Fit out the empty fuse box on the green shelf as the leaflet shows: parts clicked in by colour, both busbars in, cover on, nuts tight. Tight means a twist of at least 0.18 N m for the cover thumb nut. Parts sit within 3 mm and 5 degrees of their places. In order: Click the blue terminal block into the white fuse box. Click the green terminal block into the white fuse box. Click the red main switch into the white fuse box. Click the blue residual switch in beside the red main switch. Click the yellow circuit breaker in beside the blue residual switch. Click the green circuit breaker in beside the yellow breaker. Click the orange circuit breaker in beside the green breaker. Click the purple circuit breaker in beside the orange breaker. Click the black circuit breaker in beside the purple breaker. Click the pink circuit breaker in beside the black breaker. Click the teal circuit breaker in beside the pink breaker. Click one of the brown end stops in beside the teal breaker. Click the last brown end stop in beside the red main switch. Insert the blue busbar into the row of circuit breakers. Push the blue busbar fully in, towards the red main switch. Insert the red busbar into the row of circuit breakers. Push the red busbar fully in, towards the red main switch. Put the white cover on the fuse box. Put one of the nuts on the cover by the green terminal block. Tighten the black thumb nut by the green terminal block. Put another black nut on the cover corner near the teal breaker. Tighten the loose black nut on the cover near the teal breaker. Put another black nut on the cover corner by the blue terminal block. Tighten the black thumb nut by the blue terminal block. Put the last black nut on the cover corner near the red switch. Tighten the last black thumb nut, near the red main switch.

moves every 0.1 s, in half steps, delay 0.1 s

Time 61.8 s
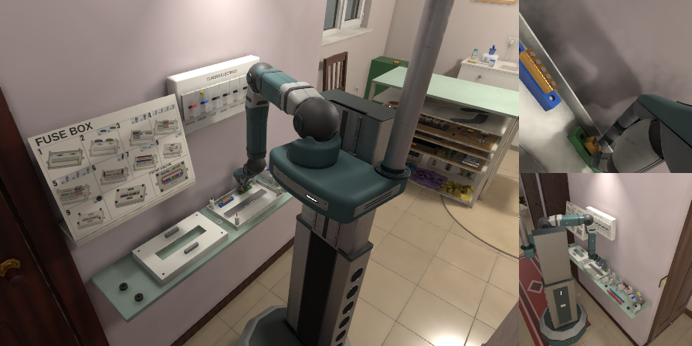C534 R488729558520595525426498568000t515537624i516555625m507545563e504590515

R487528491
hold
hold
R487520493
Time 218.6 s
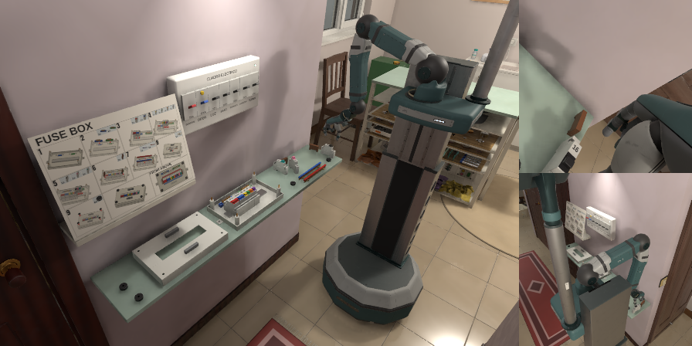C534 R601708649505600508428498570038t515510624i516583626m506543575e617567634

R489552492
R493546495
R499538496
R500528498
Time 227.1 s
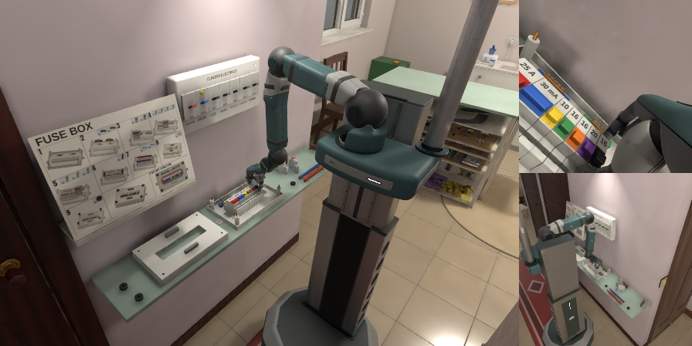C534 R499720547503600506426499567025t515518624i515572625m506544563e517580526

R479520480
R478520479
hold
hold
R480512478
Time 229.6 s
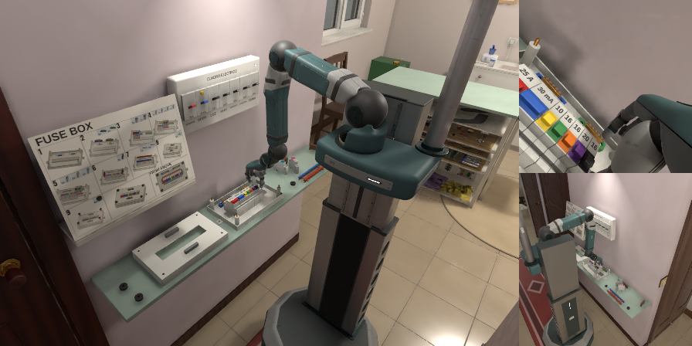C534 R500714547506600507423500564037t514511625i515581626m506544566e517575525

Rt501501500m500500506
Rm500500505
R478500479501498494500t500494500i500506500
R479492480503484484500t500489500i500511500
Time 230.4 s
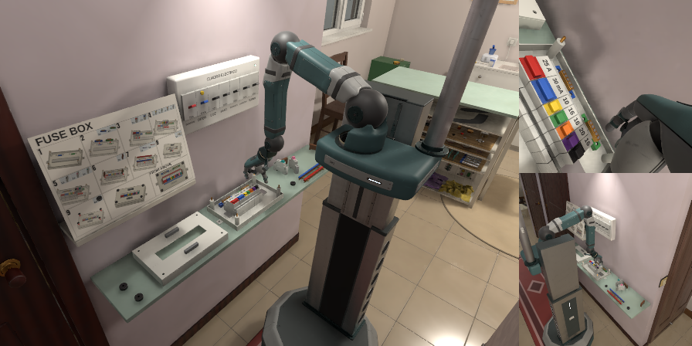C534 R501709547522597514411514543054t515500625i515594626m506544574e518567523

R487488481504456468500
R487488481504454468500
R489488484504454470500
R493490484501454472500
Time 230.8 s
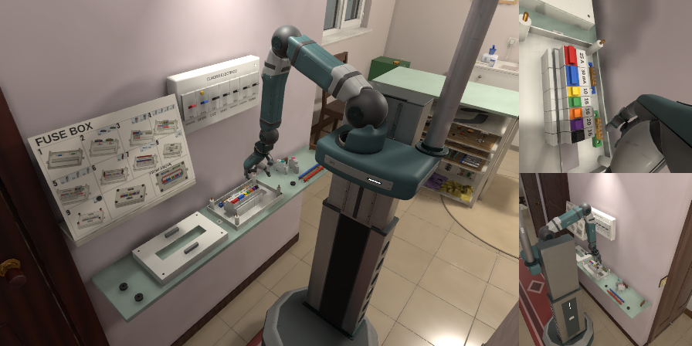C534 R503706548535590526406534511054t515500624i515594626m506544574e519562521

R495492485501452472500
R497496483499452473500
R499502484499452473500
R501506486498454477500
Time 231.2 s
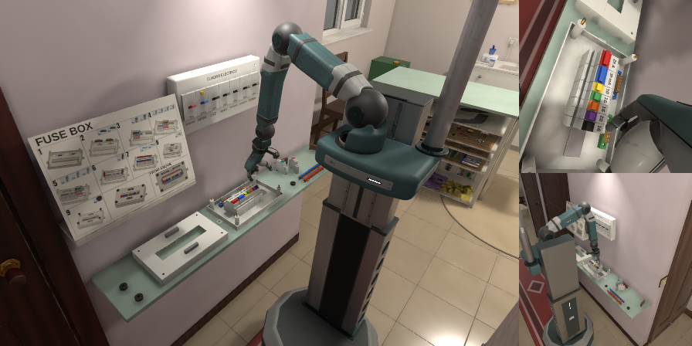C534 R506704548539583538416550478054t515500624i515594626m506544574e519560520

R500506488498460479500
R496504487499476485500
hold
hold
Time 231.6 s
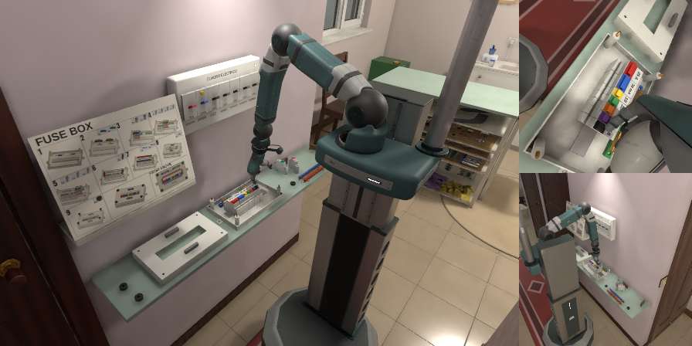C534 R508705548537581546429557457054t515500624i515594626m506544574e518561520

hold
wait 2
R486502487
R485504485
R483504482
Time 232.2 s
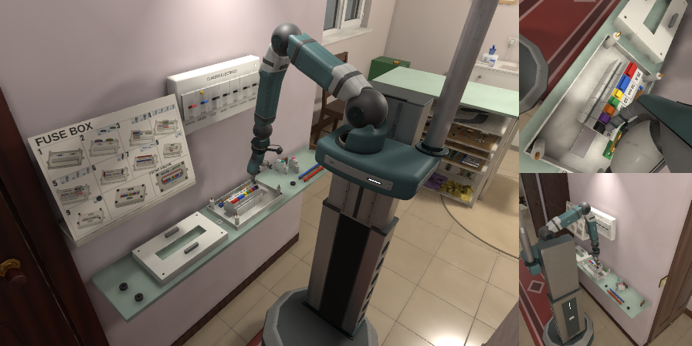C534 R507705547538581545429557458054t515500624i515594626m506544574e518561520

R483504482
hold
R488502488503500496500
hold
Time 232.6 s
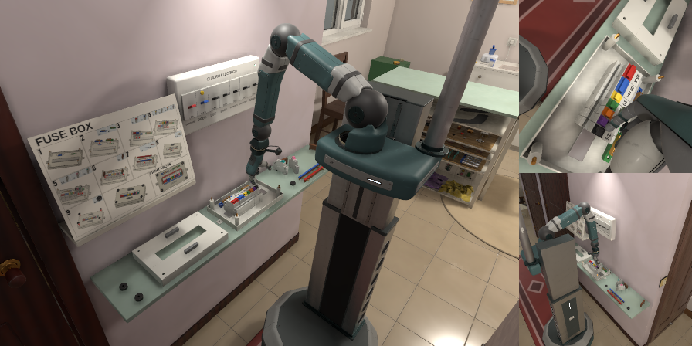C534 R507705546538581545429556457054t515500624i515594626m506544574e517561519

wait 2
B493500500
B481500500
B467500500
B455500500
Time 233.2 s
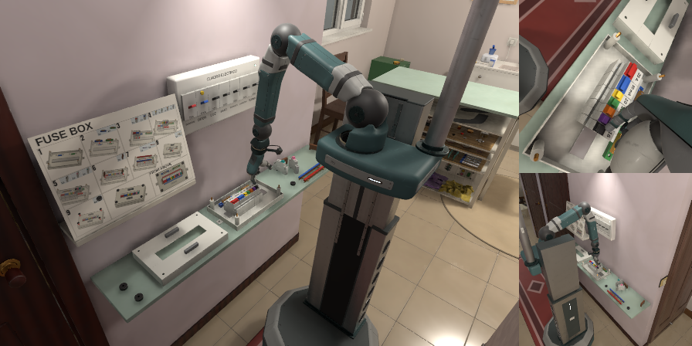C534 R508705548538581545430557457054t515500624i515594626m506544574e520561522

B447500500
B441500500
B436500500
B434500500
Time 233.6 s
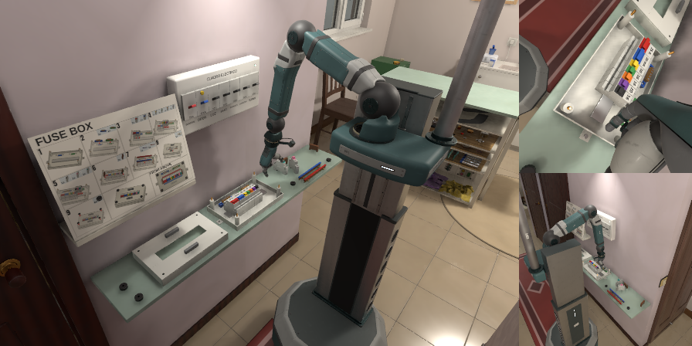C534 R523705565538581545429557457054t515500624i515594626m506544574e534561538

B437500500
B443500500
B451500500
B462500500
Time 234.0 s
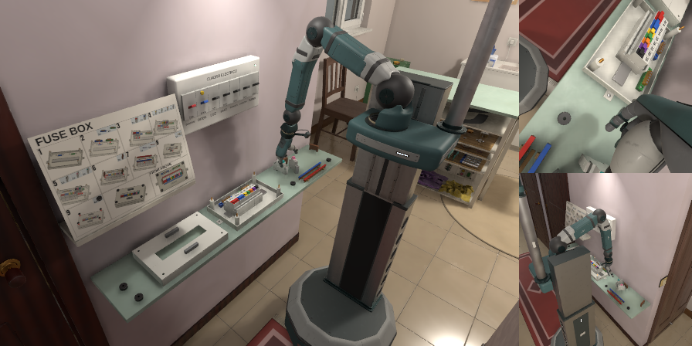C534 R541705585537581545429556457054t515500624i515594626m506544574e551561558

B475500500
R510498512 B488500500
hold
hold
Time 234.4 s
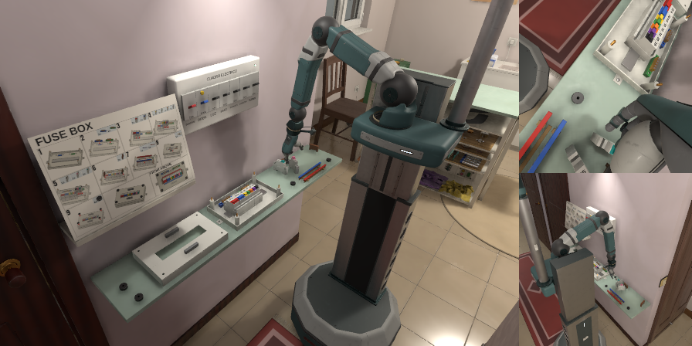C534 R547705593538580546430558458054t515500624i515594626m506544574e560561567

hold
hold
hold
hold
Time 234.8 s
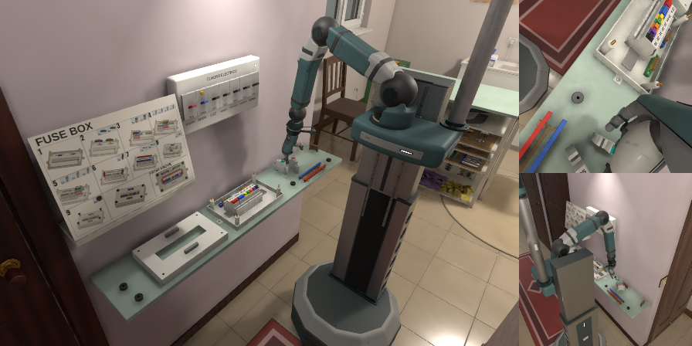C534 R547705592539580546430558458054t515500624i515594626m506544574e560561567

hold
R501502504497484493500
R506504511494468489500
R505506515491456484500
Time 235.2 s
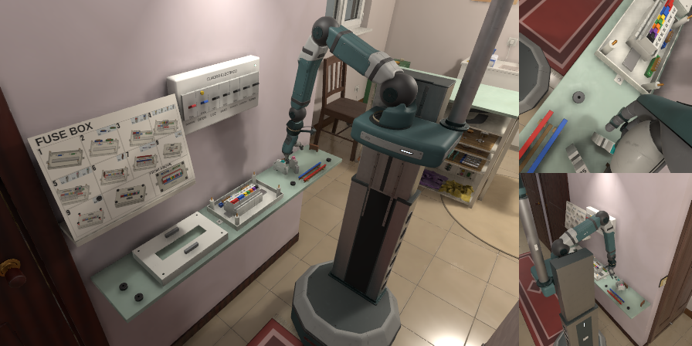C534 R547705593538580547433559455054t515500624i515594626m506544574e560561567

R505506517489450484500
R507508518487448485500
R507508518485446485500
R506506520484446487500
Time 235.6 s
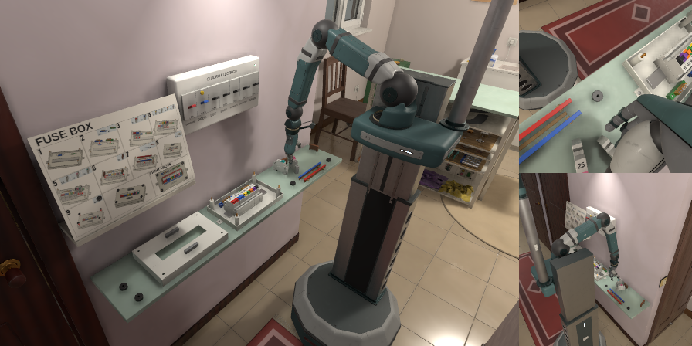C534 R548707596529580553460560431054t515500624i515594626m506544574e560564569

R506506520482448488500
R506506520480448490500
R506506520479448492500
R504506519478450496500
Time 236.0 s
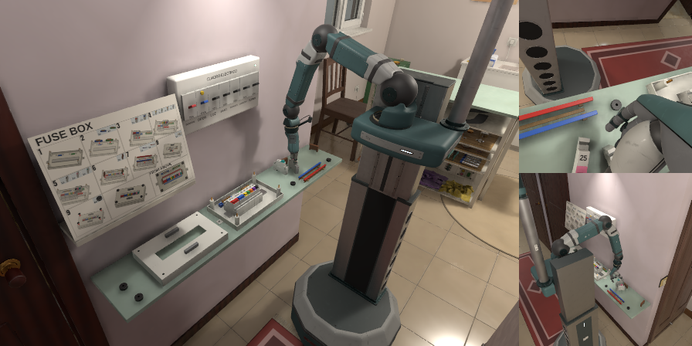C534 R549708601515585550496551414054t515500624i515594626m506544574e561569572

R504506519476452497500
R503506517478458498500
R501504515482468499500
R500502508490482500500
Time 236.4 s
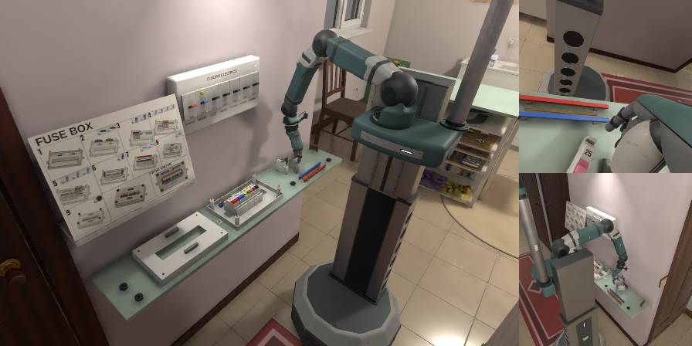C534 R550710604502592538528536411054t515500624i515594626m506544574e563574576

hold
hold
R498500498500500500500
R500500500
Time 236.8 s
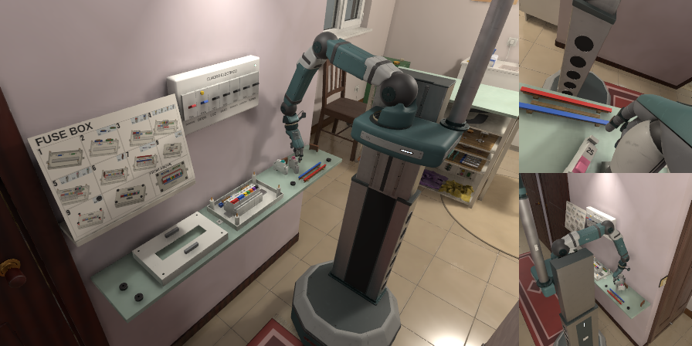C534 R550710605499594534535532412054t515500624i515594626m506544574e564575577

hold
hold
hold
hold
R500524498
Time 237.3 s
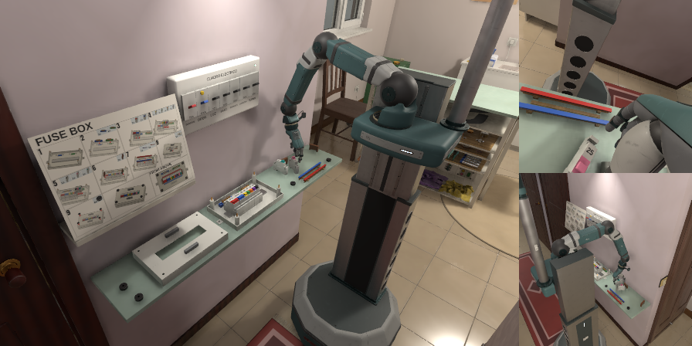C534 R550710605499594534535532412054t515500624i515594626m506544574e564575577

R501546496
R501554496
R498546498
R500538498
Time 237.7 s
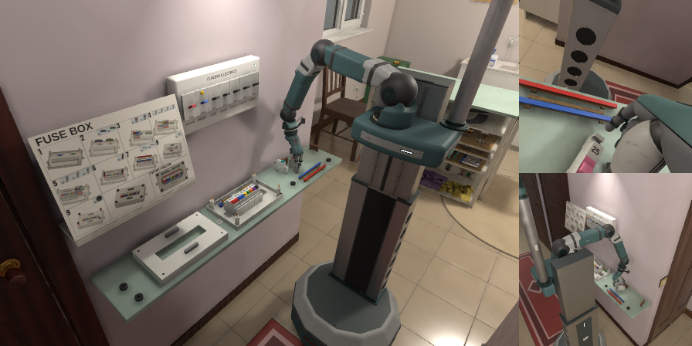C534 R550719605499594534535532412054t515500624i515594626m506544574e563582578

R502528498
R502516500
hold
hold
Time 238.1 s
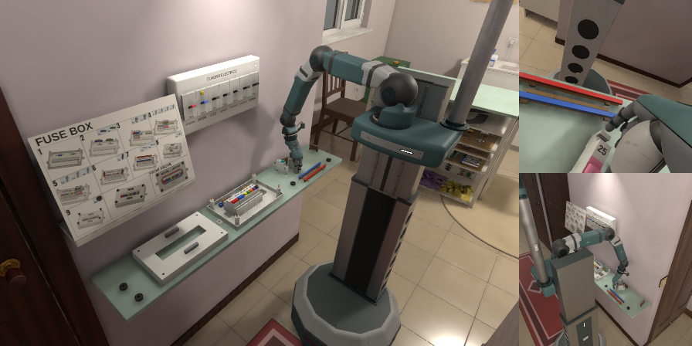C534 R550724604499594534535532412054t515500624i515594626m506544574e562588578

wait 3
R502498502
R505498505
R507498507
R505498507
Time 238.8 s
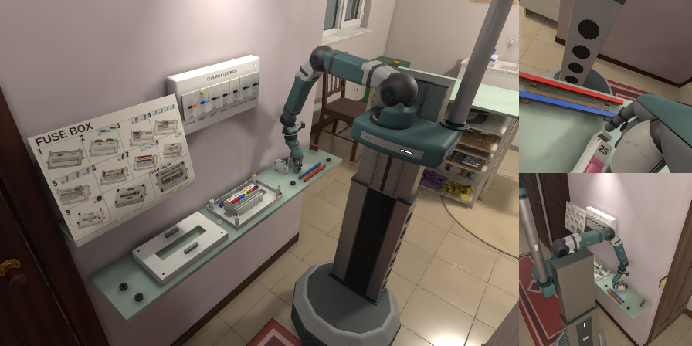C534 R550724605499594534535532412054t515500624i515594626m506544574e563588578

hold
R500500500500500500500
hold
hold
R497500495
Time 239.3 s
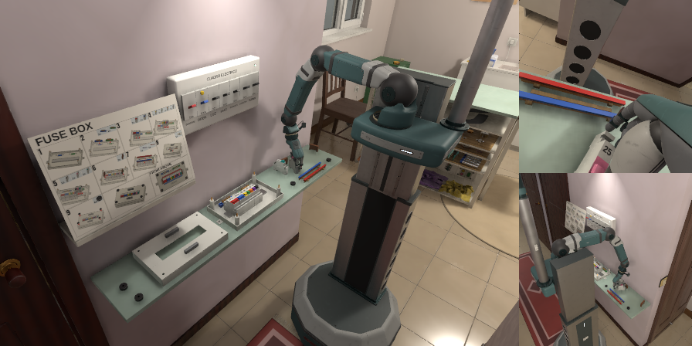C534 R551724606498594534535532412054t515500624i515594626m506544574e563588579

R491502492
R493502493
hold
hold
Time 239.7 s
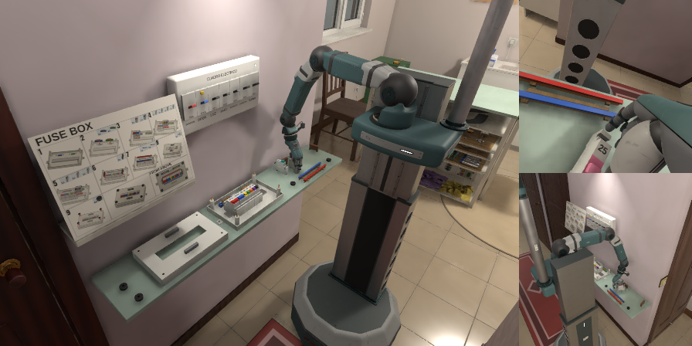C534 R550724605499594534535532412054t515500624i515594626m506544574e562588578

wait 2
Rt500504500i500497500
hold
R500500500500500500500t500504500i500497500
Rt500499500i500497500
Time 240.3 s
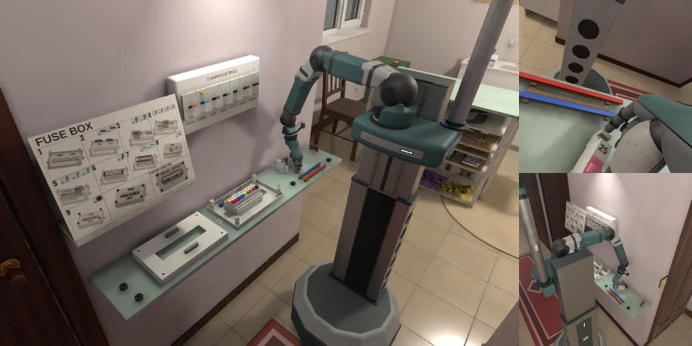C534 R550724605499594534535532412050t515503624i515591626m506544574e562588578

Ri500497500
Ri500497500
Ri500497500
Ri500497500
Ri500497500
Ri500497500
Ri500496500
hold
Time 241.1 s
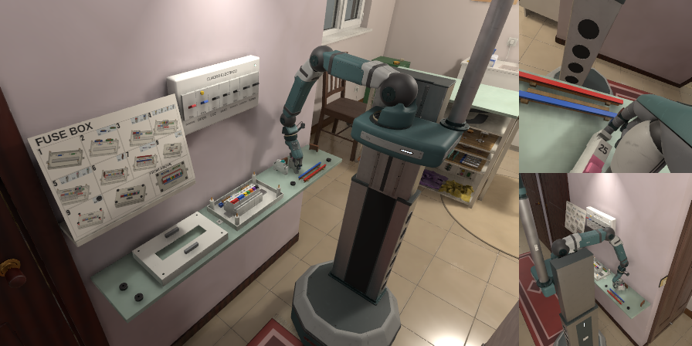C534 R550724605499594534535532412048t515501625i515585626m506544574e562588578

Rt500501500i501500500
Rt500511500i501492499m500500498
Rt501521500i502482498m500500497
Rt501526499i502476496m500500497
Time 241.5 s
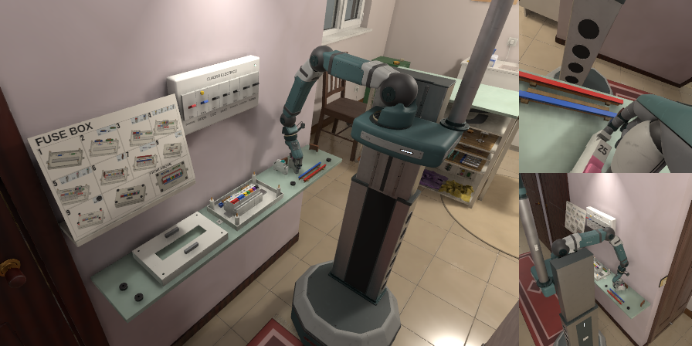C534 R550724605499594534535532412045t515503624i515583625m506544573e562588578

Ri502476496m500500497
R500498500t502526497i502473495m500500497
R500494500m500500497
R500486500t502525498m500500497
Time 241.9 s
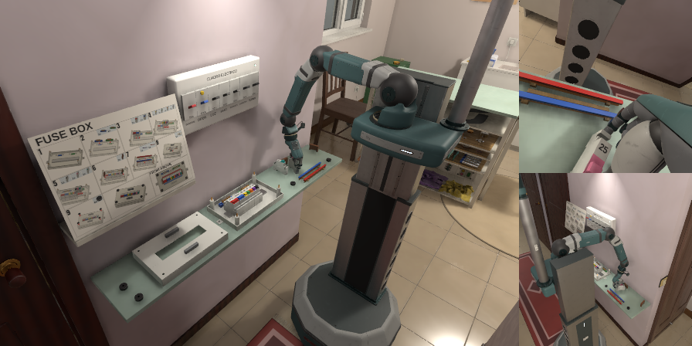C534 R550724605499594534535532412042t515506624i515583625m506544569e562588578

R500480500m500500497
R500470498
R498464500t501524498m500500497
R498474500
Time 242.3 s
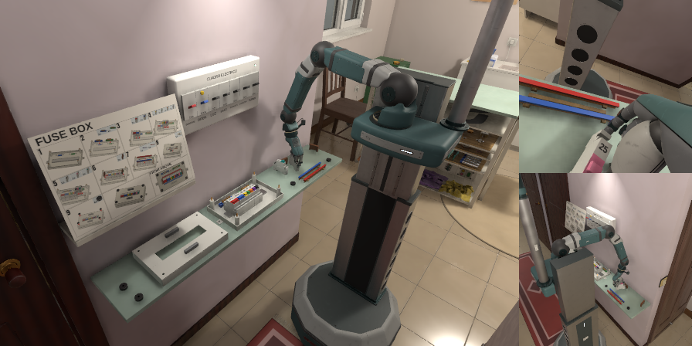C534 R550719605499594534535532412042t515506624i515582625m506544566e563584578

R500490500
Rm500501498
hold
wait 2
R496500487507514497500
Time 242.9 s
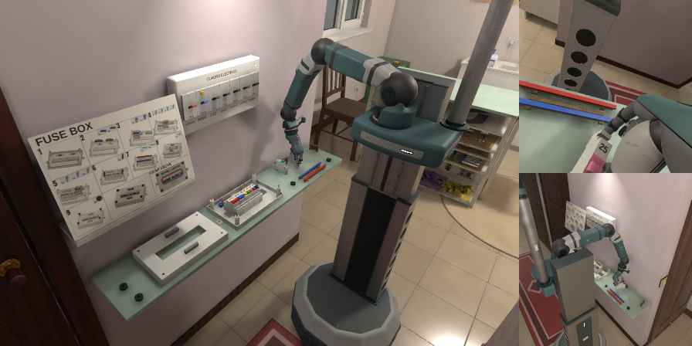C534 R550717605499594534535532412042t515506624i515582625m506545563e563581577

R493500474513530496500
R488498465519540496500
R487498461521546496500
R487500461521550498500
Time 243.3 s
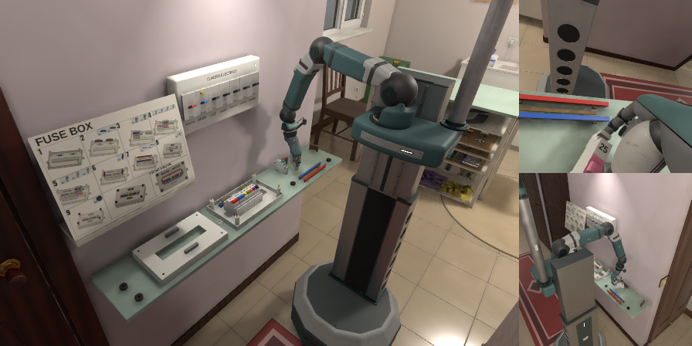C534 R549717601508591541520539410042t515506624i515582625m506545562e560579575

R487500461520552500500
R485500462518552501500
R484500464518552503500
R482500466515552505500
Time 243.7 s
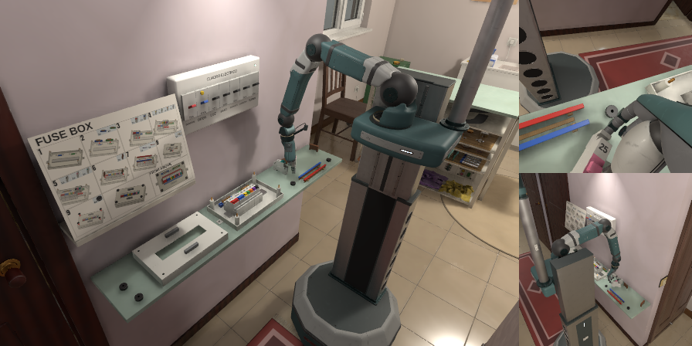C534 R546716592526584548487552416042t515506624i515582625m506545562e556576570

R478500467515552507500
R476500467513552507500
R476498467513552509500
R479498470510550510500
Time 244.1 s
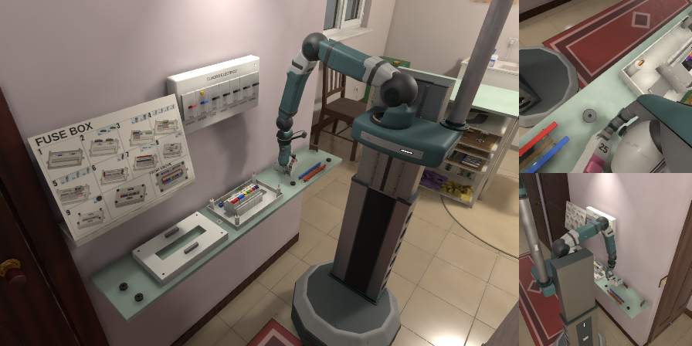C534 R542717585541580544455560433042t515506624i515582625m506545562e552574565

R481498474508544510500
R489500484505526505500
R495500493502508502500
hold
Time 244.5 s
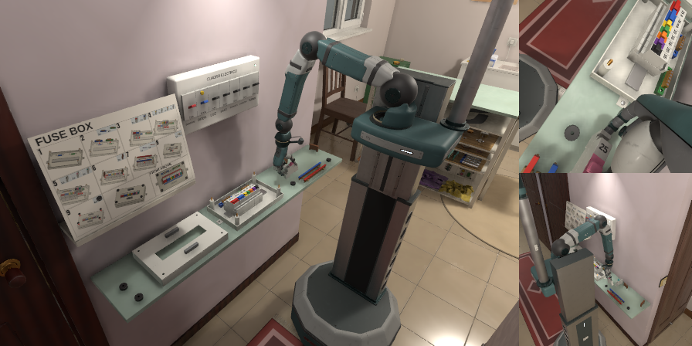C534 R538716579548580536435560454042t515506624i515582625m506545562e549572561

hold
B501500500
B509500500
B524500500
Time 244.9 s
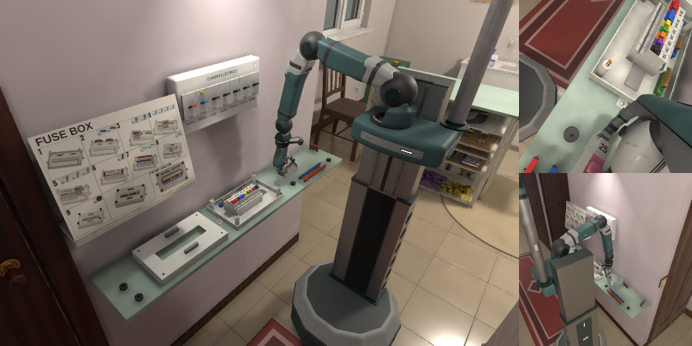C534 R538716579548580536434560454042t515506624i515582625m506545562e549572561

B538500500
B543500500
R498500498 B537500500
B524500500
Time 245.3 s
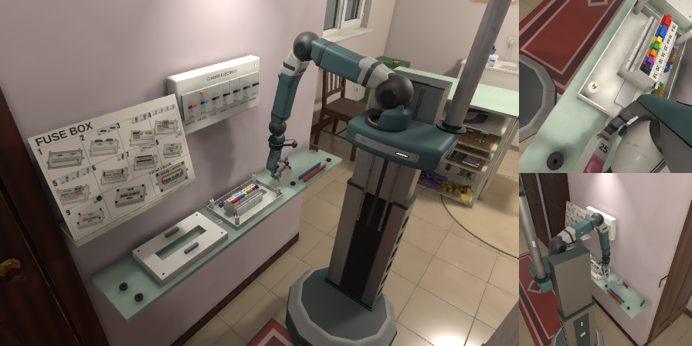C534 R530715570547581535434558453042t515506624i515582625m506545562e540572551

hold
hold
hold
hold
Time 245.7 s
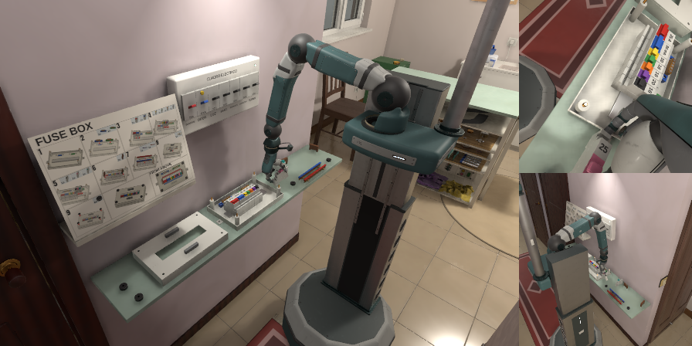C534 R526716565547581535434558453042t515506624i515582625m506545562e535573545

hold
hold
hold
hold
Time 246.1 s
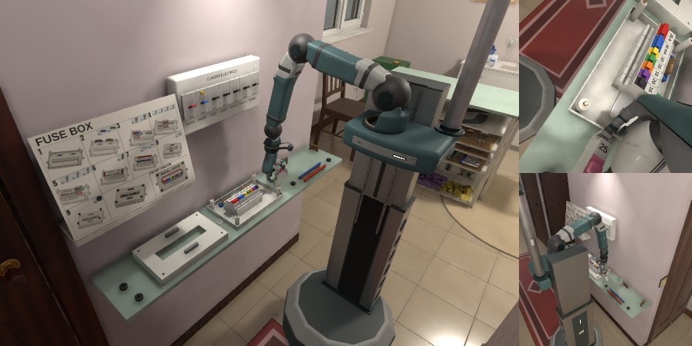C534 R525716565547581535434559453042t515506624i515582625m506545562e535573545

hold
hold
R492494498506516501500
R485484501507534505500
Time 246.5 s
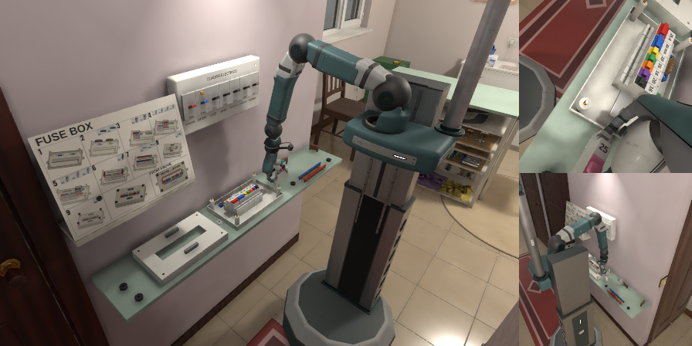C534 R525716565547581535433559454042t515506624i515582625m506545562e535573545

R477478502509546508500
R472480499508552510500
R465488493506556511500
R458496486506556513500
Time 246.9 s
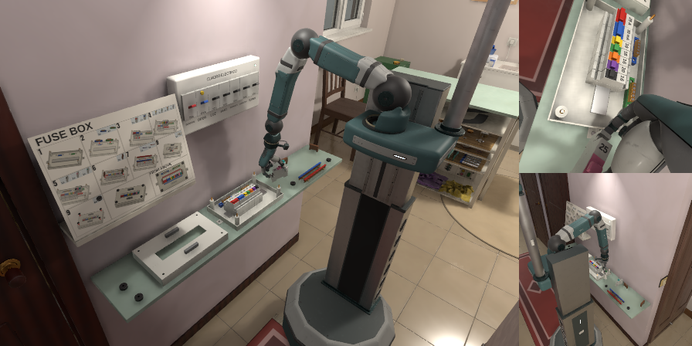C534 R522712566550584520417554482042t515506624i515582625m506545562e536569545

R452504476505556515500
R448510472503556517500
R449514468501556516500
R452514464499554518500
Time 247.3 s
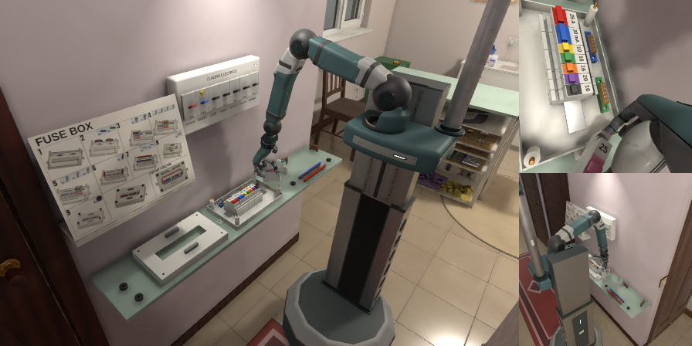C534 R513713563544590500411543518042t515506624i515582625m506545562e535569543

R455514461497554518500
R457514457497554518500
R461514458495548517500
R467512459495540513500
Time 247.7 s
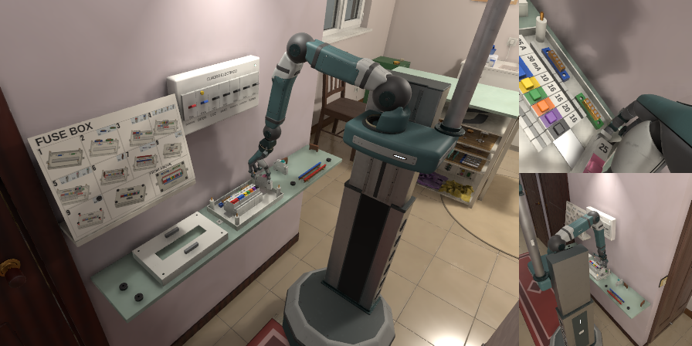C534 R505715558527595482419532550042t515506624i515582625m506545562e533572541

R473510462496532511500
R478508467498524508500
R481504472499514504500
R484502477
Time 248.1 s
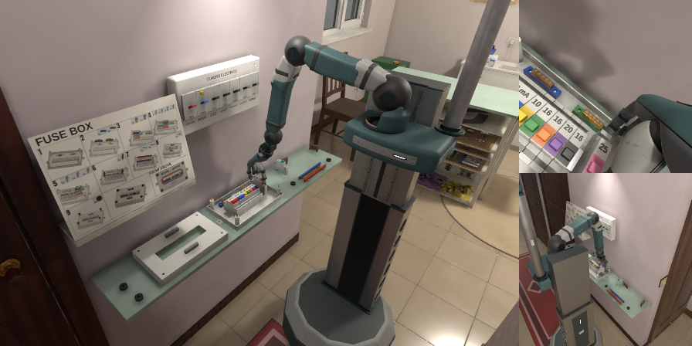C534 R502717554514595473429529564042t515506624i515582625m506545562e531574539

hold
hold
R484510477
R481516472501502496500
R479518472
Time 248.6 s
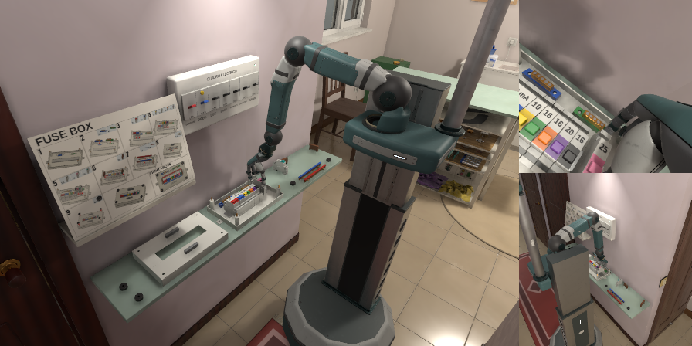C534 R502717554514595473429529565042t515506624i515582625m506545562e531575539

R483516474
R486514477
R486512479
R486514479
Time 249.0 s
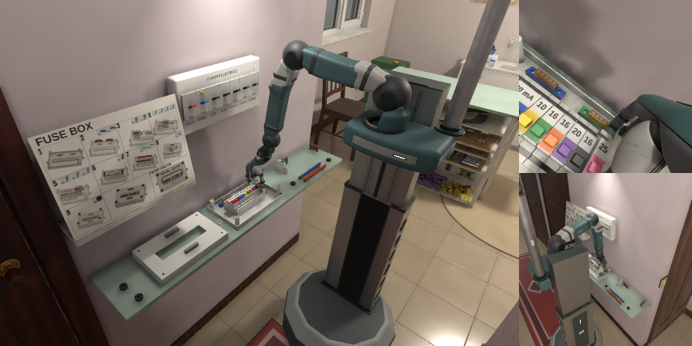C534 R500721552515595472430530564042t515506624i515582625m506545562e529578538

R488516479
R488520479
R487522481
R490526480
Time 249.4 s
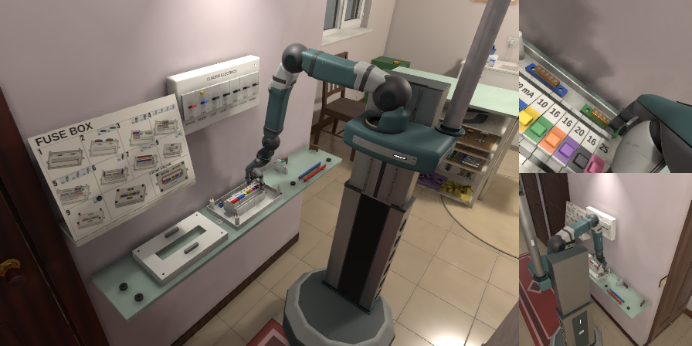C534 R500723552514595472430530564042t515506624i515582625m506545562e529580538

R490530480t503526498i502475496
Rt501527498
R492524476
hold
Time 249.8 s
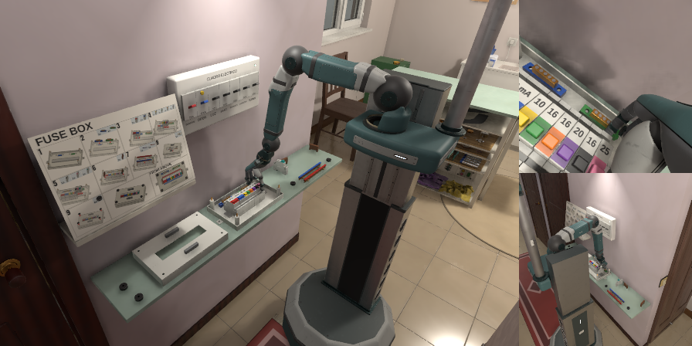C534 R500725553513595472429528565044t515503624i515578625m506545562e529582539

hold
R492516476
R492510476
R492506476
R492502476
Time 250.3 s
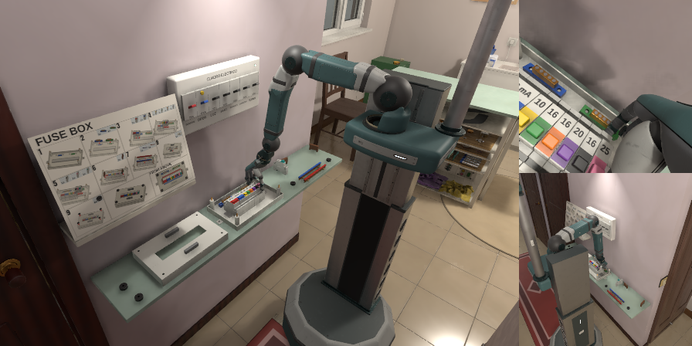C534 R500724553513595472429528565044t515503624i515579625m506545562e529582539

R492502476
R492502476t502525498
R492502476
R490500478
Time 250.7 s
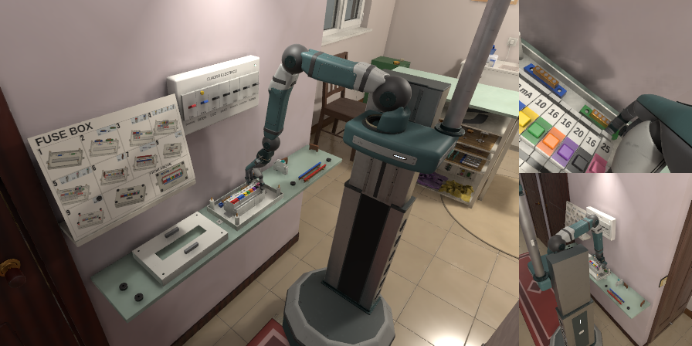C534 R500723553514595472429529565042t515506624i515581625m506545562e529581539

hold
R490502478
hold
hold
R492500478
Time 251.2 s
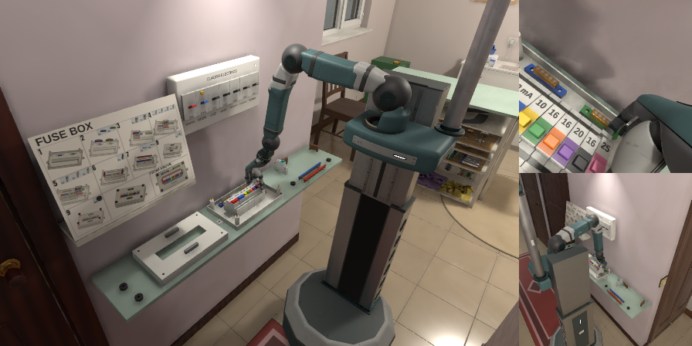C534 R500723552514595472429529564041t515507624i514581625m506545562e529580539

hold
R490498478
R490498478
hold
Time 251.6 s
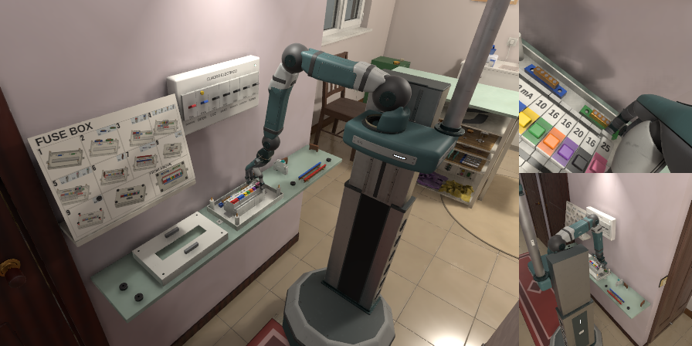C534 R500723552514595472429529564041t515507624i514582626m506545562e529580538

hold
R490498478
R490494478
R490492478
R490494480i503473495
